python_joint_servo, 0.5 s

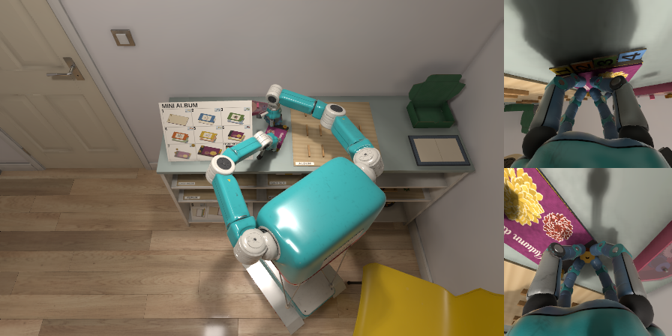R joints 69 37 -51 61 69 -95 83, 591 -253 24, -1 -1 -100, 64 -77 0, 14, tips 0 -14 122, 13 0 121, 0 14 122, -15 0 122. L joints 96 9 -98 71 -95 29 152, 489 -182 28, 24 -58 -78, 51 76 -41, 12, tips 0 13 122, 13 0 122, 0 -13 123, -12 0 123. Torso joints 375. Base. Camera -200 444 1327, 42 -29 -86, -59 -81 -1
right.servo_j([1.204, 0.637, -0.886, 1.070, 1.204, -1.660, 1.446])
right.gripper.move(0.014)
right.move_thumb(0.000, -0.014, 0.122)
right.move_index(0.013, 0.000, 0.121)
right.move_middle(0.000, 0.014, 0.122)
right.move_ring(-0.015, 0.000, 0.122)
left.servo_j([1.683, 0.159, -1.704, 1.237, -1.652, 0.500, 2.647])
left.gripper.move(0.012)
left.move_thumb(0.000, 0.013, 0.122)
left.move_index(0.013, 0.000, 0.122)
left.move_middle(0.000, -0.013, 0.123)
left.move_ring(-0.012, 0.000, 0.123)
torso.move(0.375)
base.move(0.000, 0.000, 0.000)

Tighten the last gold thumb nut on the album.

right.servo_j([1.208, 0.636, -0.885, 1.067, 1.203, -1.664, 1.458])
right.gripper.move(0.018)
right.move_thumb(0.000, -0.017, 0.122)
right.move_index(0.015, 0.000, 0.121)
right.move_middle(0.000, 0.016, 0.122)
right.move_ring(-0.017, 0.000, 0.122)
left.servo_j([1.678, 0.154, -1.707, 1.231, -1.652, 0.500, 2.644])
left.gripper.move(0.015)
left.move_thumb(0.000, 0.015, 0.124)
left.move_index(0.022, 0.000, 0.125)
left.move_middle(0.000, -0.013, 0.124)
left.move_ring(-0.013, 0.000, 0.123)
